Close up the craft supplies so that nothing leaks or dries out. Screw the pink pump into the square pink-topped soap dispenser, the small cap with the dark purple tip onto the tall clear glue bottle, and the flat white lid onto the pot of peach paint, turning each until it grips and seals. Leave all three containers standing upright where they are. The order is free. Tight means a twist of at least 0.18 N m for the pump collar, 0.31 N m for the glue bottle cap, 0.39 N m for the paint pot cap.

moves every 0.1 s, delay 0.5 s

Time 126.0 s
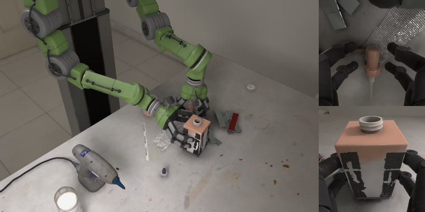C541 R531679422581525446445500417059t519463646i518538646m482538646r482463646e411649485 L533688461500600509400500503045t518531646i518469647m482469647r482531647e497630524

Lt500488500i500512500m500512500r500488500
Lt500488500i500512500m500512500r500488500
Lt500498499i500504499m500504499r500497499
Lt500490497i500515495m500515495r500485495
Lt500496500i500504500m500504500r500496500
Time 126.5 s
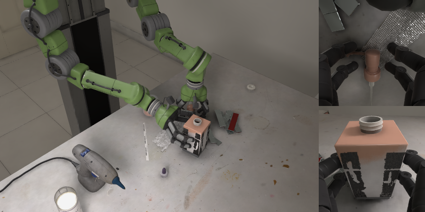C541 R531679423581525446445500417059t519463646i518538646m482538646r482463646e411649485 L533690461500600509400500503045t518530646i518470647m482470647r482530647e497631524

Lt500498501m500497501r500503501
Lt501500500i500502500m500505499r500495499
Lt500491495i500515493m500518492r500482492
Lt500485492i500523487m500526487r500474487
Lt500489495i500516492m500522490r500478490
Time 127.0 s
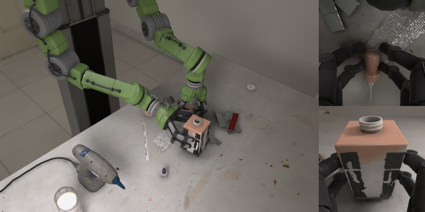C541 R531679423581525446445500417059t519463646i518538646m482538646r482463646e411649485 L533690461500600509400500503017t518517645i518484645m482483645r482517645e497631524

Lt500495499i500507498m500517494r500483494
Li500507498r500482493
Lt500492497i500511495m500521491r500478491
Lt500486492i500520487m500530483r500469483
Lt500485491i500521486m500531482r500468482
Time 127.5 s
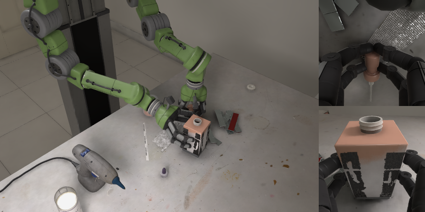C541 R531679423581525446445500417059t519463646i518538646m482538646r482463646e411649485 L532690461500600509400500503000t519508642i518496641m482487645r482514645e497631524

Lt499483491i500523486m500533481r500467481
Lm500532482
hold
hold
L500489500t500484491
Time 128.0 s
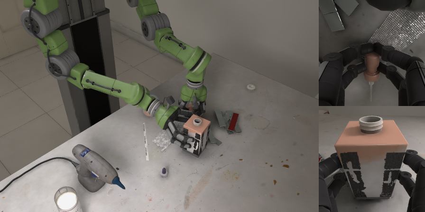C541 R531679423581525446445500417059t519463646i518538646m482538646r482463646e411649485 L533690461500600509400500503000t519507643i518496642m482487645r482514645e497631524

L500477500
L500466498498500500500
L501458495495499500500
L502451488490499499500e501489501
L503449480484499499500e501493502
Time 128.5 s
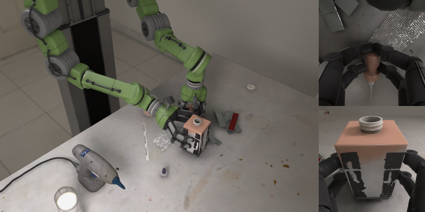C541 R531679422581525446445500417059t519463646i518538646m482538646r482463646e411649485 L532690461500600509400500503000t518506643i518496642m482488645r482514645e497631524

L504450474478498499500e502497504
L505451470474498498500
L505452468473498498500
L505454469472498499500
L503460472472498499500
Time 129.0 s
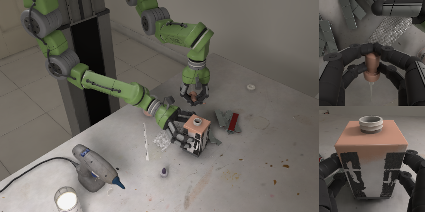C541 R531679423581525446445500417059t519463646i518538646m482538646r482463646e411649485 L533668457502600497400502502000t519506643i518496642m482488645r482514645e497625525

L500467477472498499500
L498475483472499499500
L496482487472499499500
L495487490472499499500
L495489491472499499500
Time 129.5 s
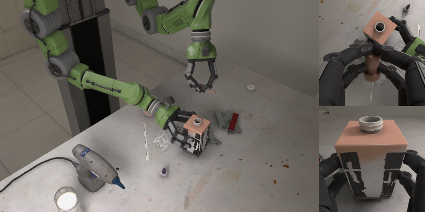C541 R531679422581525446445500417059t519463646i518538646m482538646r482463646e411650485 L536642439506586450400505496000t519506643i518496642m482488645r482514645e498625527

L495490491472499499500
L494491491473499500500
L495492492476499500500
L496494493480500500500
L497496495485500500500
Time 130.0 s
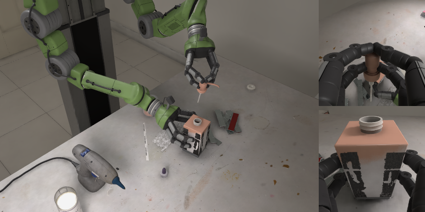C541 R531679423581525446445500417059t519463646i518538646m482538646r482463646e411650485 L535629429509550414400504492000t519506643i518496642m482488645r482514645e493635537

L498497497489500500500
hold
hold
hold
hold
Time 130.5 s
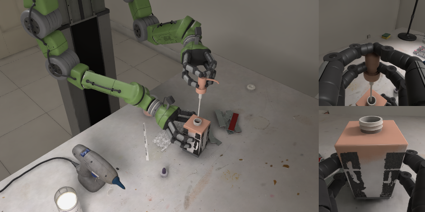C541 R531679423581525446445500417059t519463646i518538646m482538646r482463646e411650485 L533623424510510401401500490000t519506643i518496642m482488645r482514645e487643546

hold
L499500500
L499501500501500500500
L500501499502500500500
L500502499503500500500
L500502500503500500500
L499502500502500500500
L500501500502500500500
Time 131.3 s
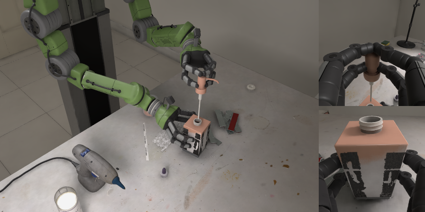C541 R531679423581525446445500417059t519463646i518538646m482538646r482463646e411650485 L532622423510503401401500490000t519506643i518496642m482488645r482514645e487645547

L500501499503500501500
L500502499
L499504500502500500500
L499504500
L500504500501500500500
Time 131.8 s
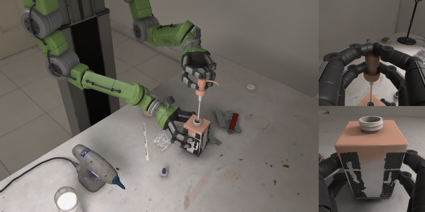C541 R531679423581525446445500417059t519463646i518538646m482538646r482463646e411650485 L532624423510508401401500490000t519506643i518496642m482488645r482514645e487644546

L500505501
L499505501
L499505500
L500504500
L500502501
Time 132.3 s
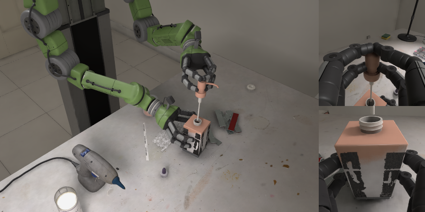C541 R531679423581525446445500417059t519463646i518538646m482538646r482463646e411650485 L532625422510511401401500490000t519506643i518496642m482488645r482514645e487644546

hold
hold
hold
hold
hold
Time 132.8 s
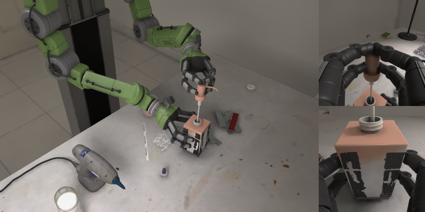C541 R531679423581525446445500417059t519463646i518538646m482538646r482463646e411650485 L533628422510512401401500490000t519506643i518496642m482488645r482514645e487644546

hold
L499499501
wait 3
L500508500
L500518500
L500526500
L500530501
L500531501
L500529500
L500523500
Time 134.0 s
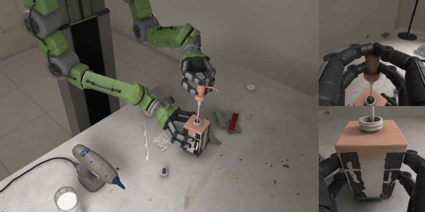C541 R531679423581525446445500417059t519463646i518538646m482538646r482463646e411650485 L532631422510512401401500490000t519506643i518496642m482488645r482514645e487645547

L500516501
L500507501
hold
hold
L499501501
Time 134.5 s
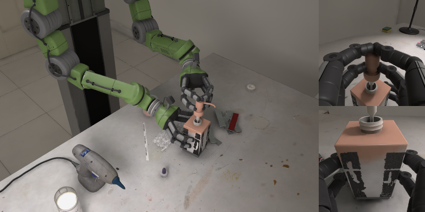C541 R531679423581525446445500417059t519463646i518538646m482538646r482463646e411650485 L533647422510512401401500490000t519506643i518496642m482488645r482514645e485647549

L499503501
L499504501
L499504501
L500504500
L500503500
